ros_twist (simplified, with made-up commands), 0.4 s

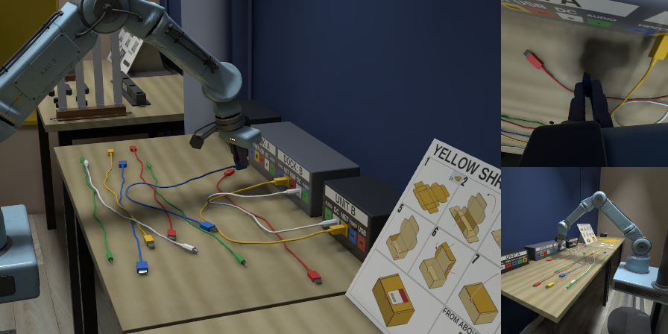R 663 108 72, 25 9 -97, 37 -93 1, 11. Base. Camera 126 -1444 608, 32 89 -32, 94 -34 0

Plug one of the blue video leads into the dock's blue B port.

twist: {linear: {x: 0.075, y: -0.031, z: 0.151}, angular: {x: 0.00, y: 0.00, z: -0.62}}
gripper: {position: 0.000}
cmd_vel: {linear: {x: 0.000, y: 0.000}, angular: {z: 0.000}}
